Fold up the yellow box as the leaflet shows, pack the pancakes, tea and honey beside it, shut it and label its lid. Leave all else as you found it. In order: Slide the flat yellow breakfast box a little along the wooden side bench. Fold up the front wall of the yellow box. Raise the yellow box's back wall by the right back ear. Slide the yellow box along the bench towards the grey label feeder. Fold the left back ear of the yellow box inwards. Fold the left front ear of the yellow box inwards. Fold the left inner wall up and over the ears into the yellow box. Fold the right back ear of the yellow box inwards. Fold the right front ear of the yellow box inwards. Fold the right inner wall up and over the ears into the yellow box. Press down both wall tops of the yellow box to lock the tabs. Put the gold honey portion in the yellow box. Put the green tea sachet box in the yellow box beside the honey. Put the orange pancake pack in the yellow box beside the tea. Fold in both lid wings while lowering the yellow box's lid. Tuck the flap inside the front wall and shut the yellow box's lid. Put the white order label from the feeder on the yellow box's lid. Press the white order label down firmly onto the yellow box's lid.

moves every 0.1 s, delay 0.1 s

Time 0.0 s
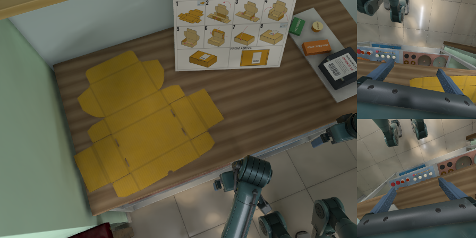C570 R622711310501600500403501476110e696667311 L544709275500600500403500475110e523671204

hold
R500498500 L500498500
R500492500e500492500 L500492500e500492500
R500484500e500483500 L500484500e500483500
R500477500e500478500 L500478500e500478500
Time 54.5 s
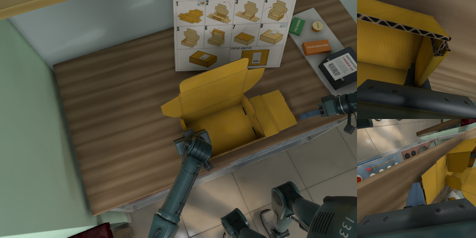C570 R612738338434575497429436472000e716696305 L510738319491589544407508464008e487692225

R480491493501501500500 L501501500498500502500
R485480494502502501500 L505501501498500503500
R485474493 L506501501497500504500
R480470495 L503501501497500505500
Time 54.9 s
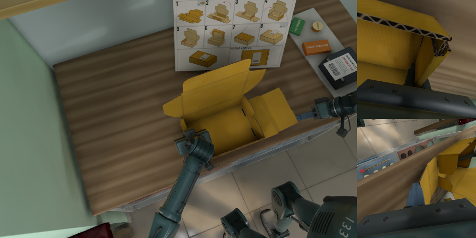C570 R604732335434575499428436472000e711701307 L510739319486589542407503464008e487692226

R471471509 L502503501
R461473524 L500504500
R452475528501500499500 L500504499
R448478520502500497510 L500504499
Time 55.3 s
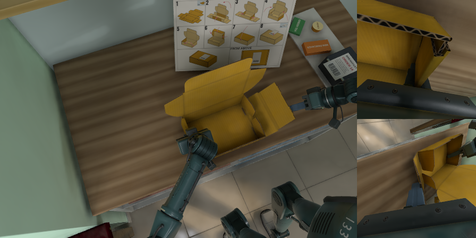C570 R590720340434575499428436472000e697705316 L510739319484589542407501463008e488692228

R454486502503501495509 L501504499498502502500
R464493486504502494521
R472502485506502491500 L501504499
R477508491508502489534
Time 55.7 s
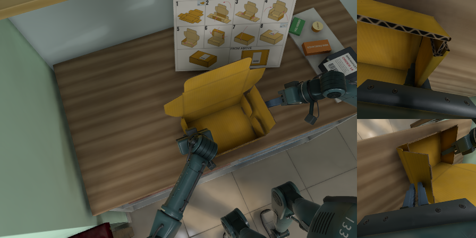C570 R572715339440580505423444470008e673705327 L510739319484589542407501463008e488692228

R483513498509502488500
R488517501509502488540
R489521502509502487540
R490522503510502487533
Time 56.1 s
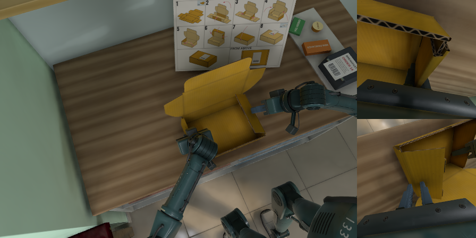C570 R565720338456588517414463466024e660703330 L510739319484589542407501462008e488692228

R492519503510502488500
R494518502508501490500
R497512502
R500507501501500498500
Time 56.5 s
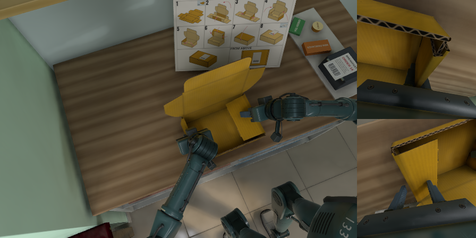C570 R562727339470590530409482464053e650701330 L510739319484589542407501462008e488692228

hold
hold
R500513502503500496497
R499523503506501493487
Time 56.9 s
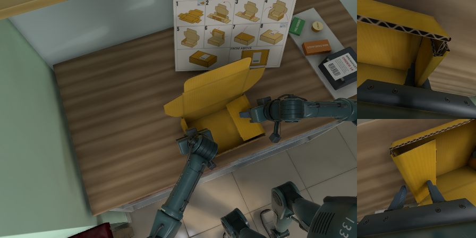C570 R562727339471590531408483464053e649702330 L510739319484589542407501462008e488692228

R501527503505501494500
R504524503504500496489
R506520503
R504515501500500499488
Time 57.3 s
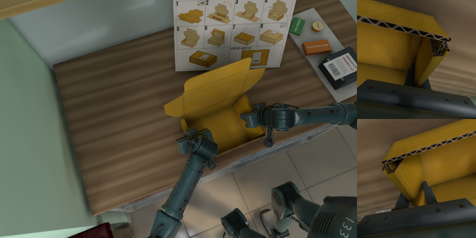C570 R563737340478589539407493463031e647703328 L510739319484589542407501462008e488692228

R505509503499500500500
R504505501498500501490
R504505502499500501490
R503505501499500500492
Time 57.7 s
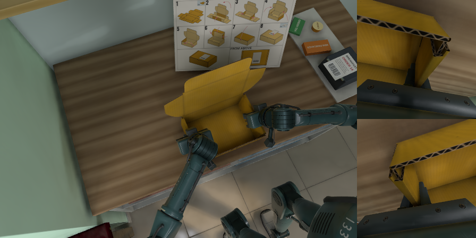C570 R564738341477589539407492464014e650705328 L510739319484589542407501463008e488692228

R504505502500500498493e502497502
R504505502500500497494
R504505502500500496494
R504505502501501496495
